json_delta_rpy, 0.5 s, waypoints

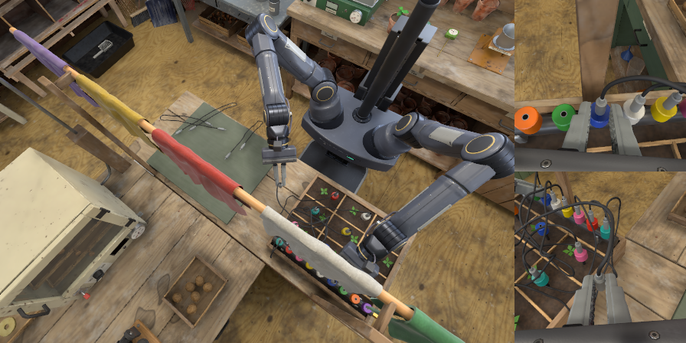R 535 -102 237, 59 48 -64, 63 -78 0, 11. L 680 220 147, 75 -15 -64, -20 -98 0, 20. Base. Camera 784 27 1018, -28 -26 -92, -58 82 -5

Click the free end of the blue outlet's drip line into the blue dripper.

{"right": {"position": {"x": 35.3, "y": 127.5, "z": 0.5}, "rotation": {"roll": 0.0, "pitch": -0.1, "yaw": 0.0}, "grip": 0.00}, "left": {"position": {"x": -62.2, "y": 43.4, "z": 100.1}, "rotation": {"roll": 8.3, "pitch": -6.2, "yaw": 0.5}}, "base": {"forward": 0.1, "left": 0.1, "turn_left": 0.0}}
